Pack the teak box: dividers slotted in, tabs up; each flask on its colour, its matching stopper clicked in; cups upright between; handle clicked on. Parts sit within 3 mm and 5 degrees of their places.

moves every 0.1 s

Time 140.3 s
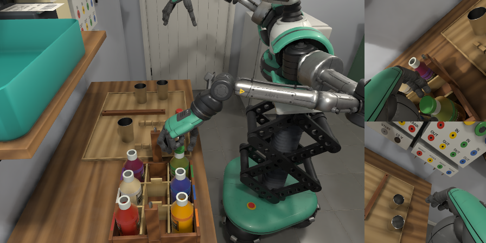C536 R495569509500600499401500516096t515488623i521606624m504606625r487607622l472604602e550550581 L496620381503600500600497501041t515481624i524425625m506425625r490460562l479461556e603575365

L500498500r500500502l500500502
L500497500r500500502
Lr500500502l500500502
Lr500500502
hold
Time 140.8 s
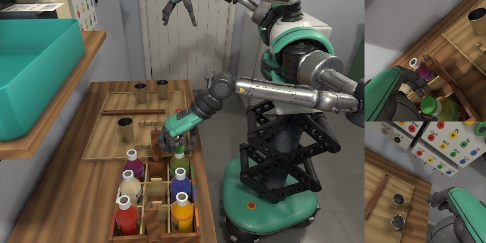C536 R495569509500600499401500516096t515488623i521606624m504606625r487607622l472604602e550550581 L496620381503600500600497501041t515481624i524425625m507425625r490460565l478461559e602575365

Lr500500501
L501499500l501500500
L501493500
L501487501
L502486507
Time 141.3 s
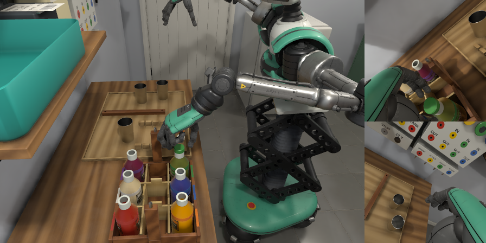C536 R495569509500600499401500516096t515488623i521606624m504606625r487607622l472604602e550550581 L496616382503600500600497501041t515481624i524425625m507425625r490460566l479461559e603574365

L503487514
L505488523
L506489530500501500500e495503499
L506496536500503500500
